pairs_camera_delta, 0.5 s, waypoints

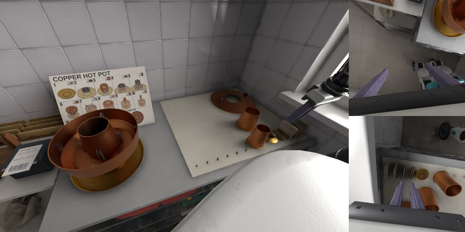R 525 11 592, -9 60 80, -95 20 -25, 20. L -390 227 101, 0 77 64, 77 -41 49, 128. Base. Head -40 40. Camera 1368, 0 -77 -64

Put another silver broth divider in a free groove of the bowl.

R: position x=+15 y=+1 z=+2 rotation rx=+0.2 ry=+0.4 rz=-0.4 | L: position x=+0 y=+0 z=+0 | base forward=+0 left=+0 turn_left=+0.0
